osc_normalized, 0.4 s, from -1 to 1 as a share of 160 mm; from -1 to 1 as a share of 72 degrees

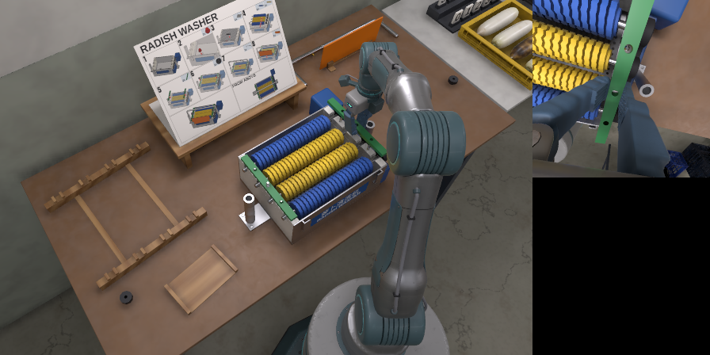R 506 -234 164, 0 0 -100, 15 -99 0, 19. Base. Camera -78 342 1172, 46 -23 -86, -44 -90 0

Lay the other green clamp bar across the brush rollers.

[0.004, 0.004, -0.060, -0.009, -0.002, 0.000, 1.00, 0.000, 0.000, 0.000]
